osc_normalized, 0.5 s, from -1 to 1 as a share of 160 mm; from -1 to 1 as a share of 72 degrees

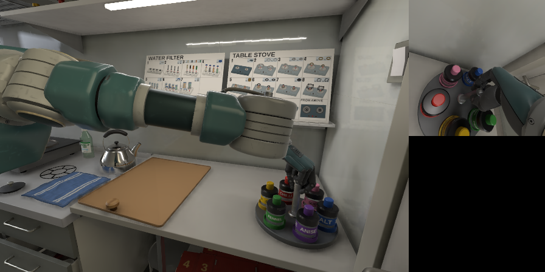R 456 -613 980, 1 -1 -100, -38 -93 0, 10, tips 16 34 124, 24 57 125, 6 61 126, -10 42 56, -22 42 51. Base. Camera -174 -502 1303, 92 29 -27, 31 -95 0

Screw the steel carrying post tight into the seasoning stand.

[0.002, 0.003, 0.000, -0.005, 0.003, -0.442, 1.00, -0.012, -0.003, 0.000, 0.000, 0.000, 0.000, 0.002, -0.002, -0.006, 0.000, 0.000, 0.000, 0.000, 0.000, 0.000, 0.000, 0.000, 0.000]
